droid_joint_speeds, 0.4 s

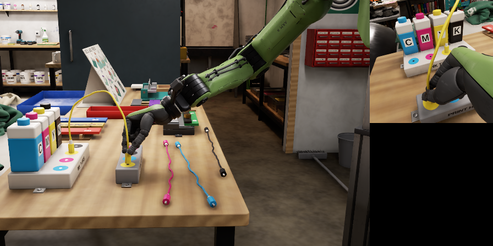R joints -16 48 102 -47 117, 479 -456 81, 63 19 -75, 31 -95 2, 0, tips 17 36 126, 16 53 126, 6 45 62, -10 43 56. Torso joints 815. Base. Camera 1041 337 388, -67 -70 -24, -72 69 1

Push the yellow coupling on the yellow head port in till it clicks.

[0.00, 0.00, -0.01, 0.01, -0.01, 0.99, 0.000, 0.000, 0.000, 0.000, 0.000, 0.000, 0.000, 0.000, 0.000, 0.000, 0.000, 0.000, 0.000, 0.000, 0.000, 0.000]
